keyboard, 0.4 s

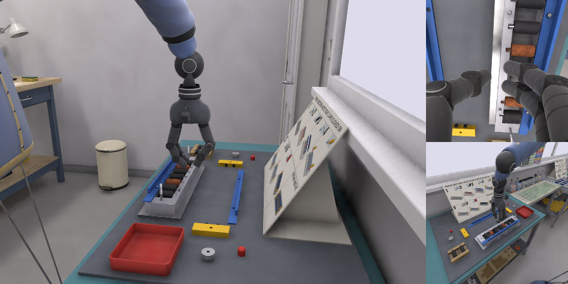R -59 336 895, 1 100 0, -99 1 15, 15, tips 0 -19 176, 15 18 178, -15 18 178. Base. Camera 442, 0 30 95, 100 -1 0

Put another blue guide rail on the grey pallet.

> a68 w7
